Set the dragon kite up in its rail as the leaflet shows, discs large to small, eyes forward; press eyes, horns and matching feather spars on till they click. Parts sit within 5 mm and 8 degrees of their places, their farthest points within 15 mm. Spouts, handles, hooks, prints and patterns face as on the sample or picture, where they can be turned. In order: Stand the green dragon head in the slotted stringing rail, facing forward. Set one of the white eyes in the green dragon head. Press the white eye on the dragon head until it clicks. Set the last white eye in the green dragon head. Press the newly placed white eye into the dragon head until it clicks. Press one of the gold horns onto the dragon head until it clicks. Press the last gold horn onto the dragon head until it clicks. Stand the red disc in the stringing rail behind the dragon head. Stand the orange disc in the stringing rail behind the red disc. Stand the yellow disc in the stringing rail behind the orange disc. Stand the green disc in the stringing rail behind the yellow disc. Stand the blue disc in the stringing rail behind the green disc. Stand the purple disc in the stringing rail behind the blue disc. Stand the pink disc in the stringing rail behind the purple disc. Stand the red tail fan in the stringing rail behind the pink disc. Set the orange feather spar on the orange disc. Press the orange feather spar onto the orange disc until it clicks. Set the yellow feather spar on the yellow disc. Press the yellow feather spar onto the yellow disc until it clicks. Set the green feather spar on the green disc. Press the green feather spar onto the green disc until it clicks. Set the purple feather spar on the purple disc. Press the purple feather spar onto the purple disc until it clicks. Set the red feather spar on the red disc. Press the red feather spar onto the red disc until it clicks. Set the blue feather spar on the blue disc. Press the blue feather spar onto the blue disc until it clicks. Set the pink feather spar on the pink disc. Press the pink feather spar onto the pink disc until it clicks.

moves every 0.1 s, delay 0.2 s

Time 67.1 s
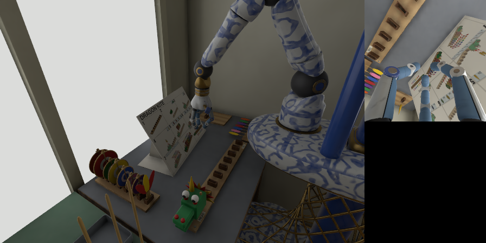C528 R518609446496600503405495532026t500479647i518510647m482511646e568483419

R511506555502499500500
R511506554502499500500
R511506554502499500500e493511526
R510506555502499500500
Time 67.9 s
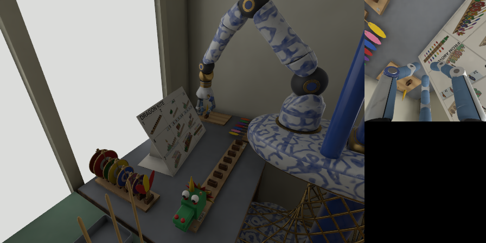C528 R527614493497600507404495527026t500479647i518510647m482511646e562492444

R510508554502498500500
R510508554
R511508554502499500500
R510508553502499500500
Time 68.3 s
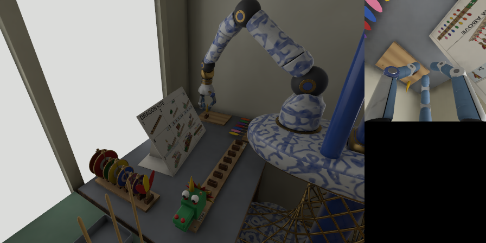C528 R532618516497600508403495525026t500479647i518510647m482511646e562500459

R510509554503499500500
R509509553503498500500
R509510552
R507511546502499500500
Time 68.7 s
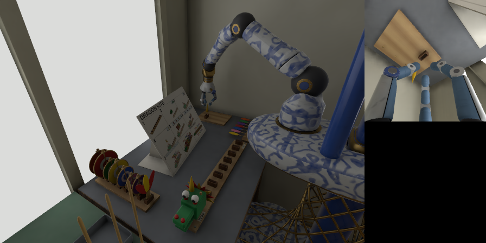C528 R536621539498599510403495524026t500479647i518510647m482511646e564511473

R506511537
R503510524
R501508514
R500504505
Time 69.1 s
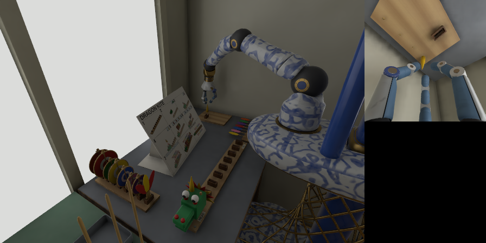C528 R539626559498599511402496522026t500479647i518510647m482511646e567526485

hold
hold
hold
R499507500
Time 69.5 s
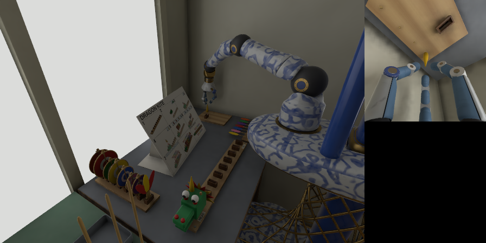C528 R540628563498599512403495522026t500479647i518510647m482511646e568530487

R500514500
R500519500501499501500
R500520499
R500517499500500500500
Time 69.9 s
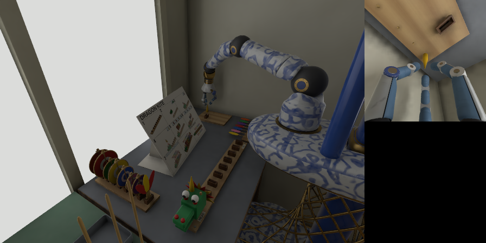C528 R540631563498599512403495522026t500479647i518510647m482511646e568532487

R500514500
R500508500
hold
hold
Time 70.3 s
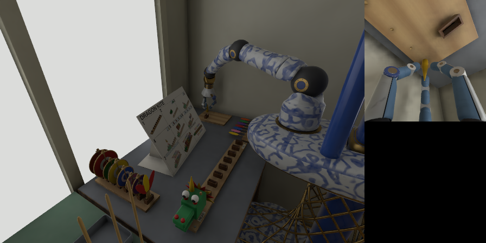C528 R540639563497599513402495521026t500479647i518510647m482511646e567536489

Rt500503500i498499500m501499501
Rt500505500i496498500m503498501
Rt500505500m504498500
Rt500505500i495497500m505497500
